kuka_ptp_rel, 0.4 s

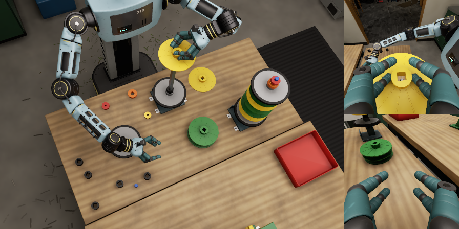R joints 54 37 -60 64 116 -46 22, 645 -123 107, 39 77 -50, 89 -45 -1, 47, tips 19 -32 131, 19 31 131, -19 31 131, -19 -31 131. L joints 73 39 -29 104 121 -89 66, 402 65 477, -10 -86 -50, -99 12 -1, 21, tips 19 20 129, 19 -17 129, -19 -26 131, -19 26 131. Torso joints 622. Base. Camera 982 -342 1589, -29 23 -93, 44 89 8

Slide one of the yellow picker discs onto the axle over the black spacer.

R: PTP_REL {A1 -1.71, A2 1.95, A3 0.01, A4 -2.16, A5 -4.05, A6 10.79, A7 8.24}
R: GRIP(47.0)
L: GRIP(20.4)
